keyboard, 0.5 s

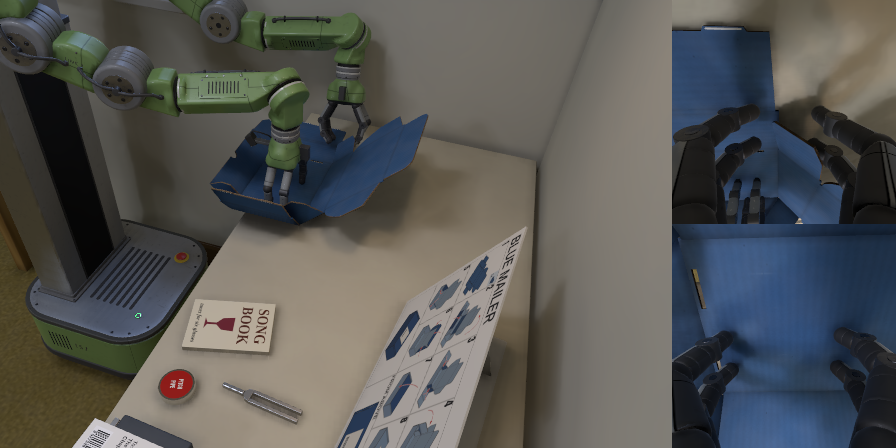R -64 786 975, 1 100 0, 28 0 96, 95, tips 18 -56 146, 18 55 146, -18 56 146, -18 -56 146. L 65 770 1181, -2 94 -34, 96 -9 -28, 48, tips 18 33 146, 18 -31 146, -18 -31 146, -18 32 146. Base. Camera 802, 4 67 74, 100 -6 0

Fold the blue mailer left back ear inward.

R> z2 thumb 1 0 1 index 0 1 1 L> a44 r30 s35 k6 e1 l2 z2 ring 0 1 0
